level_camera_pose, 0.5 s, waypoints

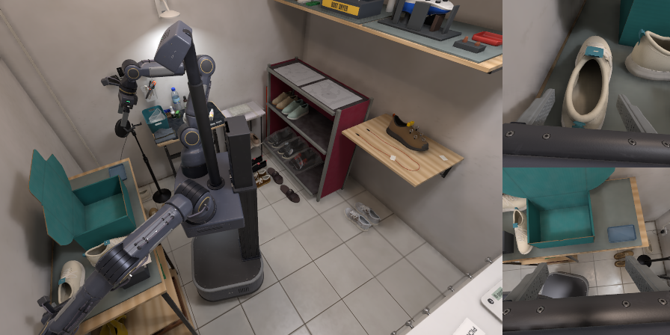R -613 621 982, -45 87 -22, -45 0 89, 110. L -755 1025 346, -49 57 66, 81 0 59, 88. Base. Camera 1094, -3 70 71, 100 4 0
R347655496455587478455500589110 L311756336451557566581500559088 B500500500

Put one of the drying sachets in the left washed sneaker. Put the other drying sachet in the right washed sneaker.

R347655495455587478455500589110 L315735330445559559576507564088
